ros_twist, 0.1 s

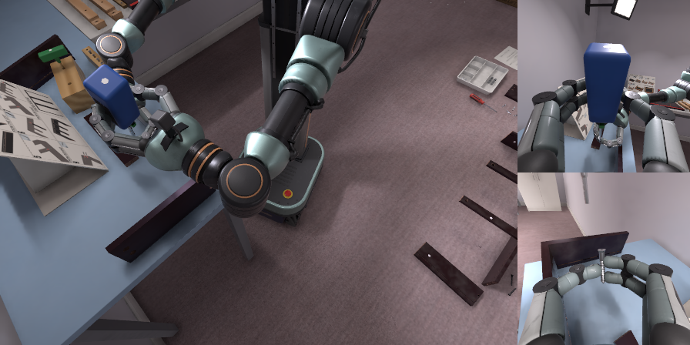R 509 -138 1000, 71 60 -36, 69 -70 20, 1, tips 0 -11 129, 12 7 131, -12 7 130. L 536 -28 1208, -14 -97 17, -99 15 7, 35, tips 0 26 145, 12 -26 146, -12 -26 146. Base. Camera 704 310 1513, -42 -26 -87, -43 90 -6

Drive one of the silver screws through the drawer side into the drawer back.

right_twist: {linear: {x: 0.010, y: 0.053, z: -0.019}, angular: {x: 0.00, y: 0.00, z: 0.00}}
right_gripper: {position: 0.000}
right_thumb: {thumb_x: 0.000, thumb_y: 0.000, thumb_z: 0.000}
right_index: {index_x: 0.000, index_y: 0.000, index_z: 0.000}
right_middle: {middle_x: 0.000, middle_y: 0.000, middle_z: 0.000}
left_twist: {linear: {x: -0.012, y: -0.024, z: -0.070}, angular: {x: 0.00, y: 0.00, z: 0.00}}
left_gripper: {position: 0.020}
left_thumb: {thumb_x: 0.000, thumb_y: 0.000, thumb_z: 0.000}
left_index: {index_x: 0.000, index_y: 0.000, index_z: 0.000}
left_middle: {middle_x: 0.000, middle_y: 0.000, middle_z: 0.000}
cmd_vel: {linear: {x: 0.000, y: 0.000}, angular: {z: 0.00}}
